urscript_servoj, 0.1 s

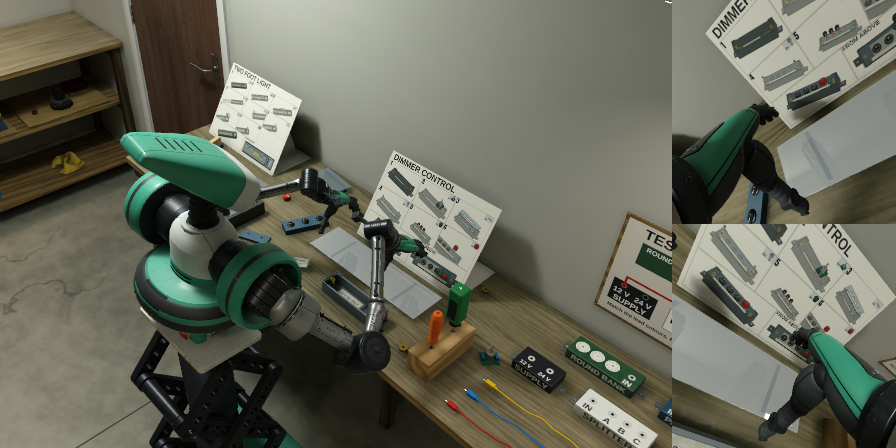R joints 37 39 -29 114 30 -90 39, 520 -194 986, 1 0 -100, 100 -3 1, 96, tips 15 -28 114, 21 121 114, 4 122 116, -12 122 112, -28 117 92. L joints 52 25 -49 106 25 -93 51, 528 56 989, 1 0 -100, -100 2 -1, 96, tips 15 27 114, 21 -121 114, 4 -122 116, -12 -122 112, -28 -115 94. Torso joints 302. Base. Camera -575 -1061 2232, 55 56 -62, 72 -69 2
servoj([0.6509, 0.6765, -0.5105, 1.9952, 0.5231, -1.5686, 0.6742]) # right
rq_move(0) # right
set_thumb([0.015, -0.028, 0.114]) # right
set_index([0.021, 0.121, 0.114]) # right
set_middle([0.004, 0.122, 0.116]) # right
set_ring([-0.012, 0.122, 0.112]) # right
set_little([-0.028, 0.117, 0.092]) # right
servoj([0.9140, 0.4333, -0.8639, 1.8522, 0.4363, -1.6221, 0.8825]) # left
rq_move(0) # left
set_thumb([0.015, 0.027, 0.114]) # left
set_index([0.021, -0.121, 0.114]) # left
set_middle([0.004, -0.122, 0.116]) # left
set_ring([-0.012, -0.122, 0.112]) # left
set_little([-0.028, -0.115, 0.094]) # left
set_torso([0.302])
set_base([0.000, 0.000, 0.0000])

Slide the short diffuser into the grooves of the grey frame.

servoj([0.5925, 0.6789, -0.5294, 1.9636, 0.4804, -1.4829, 0.6766]) # right
set_little([-0.029, 0.119, 0.092]) # right
servoj([0.8577, 0.4436, -0.8900, 1.8305, 0.3907, -1.5474, 0.8952]) # left
set_little([-0.028, -0.118, 0.091]) # left
